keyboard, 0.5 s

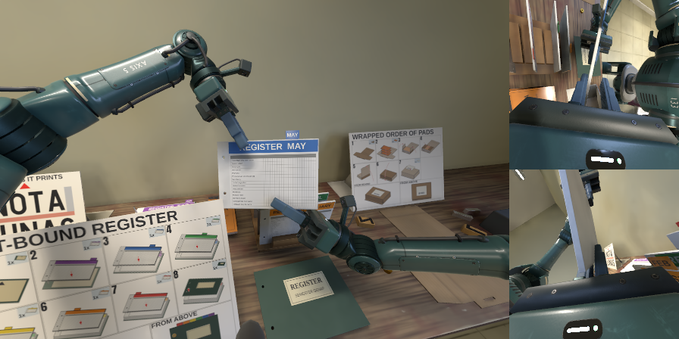R 50 262 274, -86 -41 31, 10 45 89, 5. L -24 144 333, 51 76 -41, -10 -42 -90, 24. Base. Camera 492, 0 54 84, 100 0 0

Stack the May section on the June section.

R> a26 r18 w24 k16 q1 l3 x4 L> d14 r22 w20 i3 q2 x1
